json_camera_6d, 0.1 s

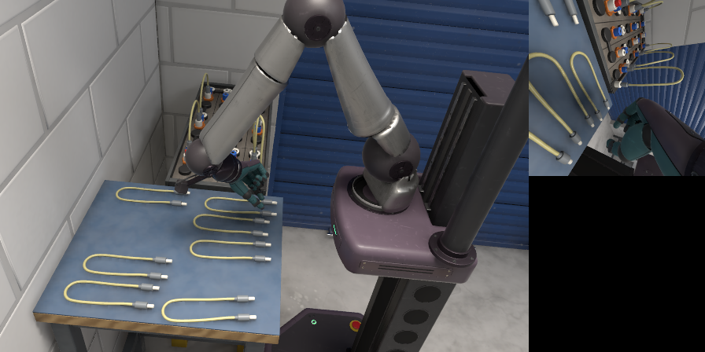R -11 59 1074, 58 71 40, 3 -51 86, 11, tips 15 28 124, 15 65 125, 7 44 74, -10 40 66, -21 39 59. Base. Camera 792, 9 -79 -61
{"arm": {"position": [-0.011, 0.059, 1.074], "rotation": [-0.815, 0.486, 0.315, 0.032, -0.507, 0.861], "gripper": 0.011, "thumb": [0.015, 0.028, 0.124], "index": [0.015, 0.065, 0.125], "middle": [0.007, 0.044, 0.074], "ring": [-0.010, 0.040, 0.066], "little": [-0.021, 0.039, 0.059]}, "base": [0.000, 0.000, 0.000]}

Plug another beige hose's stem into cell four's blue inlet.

{"arm": {"position": [-0.018, 0.090, 1.072], "rotation": [-0.769, 0.504, 0.394, 0.065, -0.552, 0.831], "gripper": 0.012, "thumb": [0.015, 0.028, 0.124], "index": [0.015, 0.065, 0.125], "middle": [0.006, 0.044, 0.074], "ring": [-0.010, 0.041, 0.066], "little": [-0.021, 0.039, 0.059]}, "base": [0.000, 0.000, 0.000]}
